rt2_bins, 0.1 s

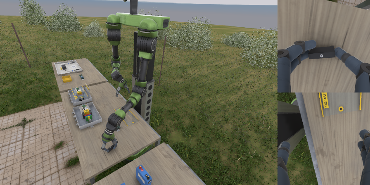R 118 -46 1017, 4 8 -100, 98 -19 3, 126, tips 0 -75 146, 12 74 147, -12 74 147. L 540 380 925, -2 13 -99, 100 -4 -2, 39, tips 0 28 145, 12 -22 145, -12 -33 147. Base. Camera 814 943 1800, -58 -62 -54, -75 66 4

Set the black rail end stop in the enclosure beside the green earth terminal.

0 128 128 128 128 128 128 0 128 128 128 128 128 128 128 128 128 128 121 132 128 129 99 207 128 128 128 128 128 128 128 128 128 128 128 128
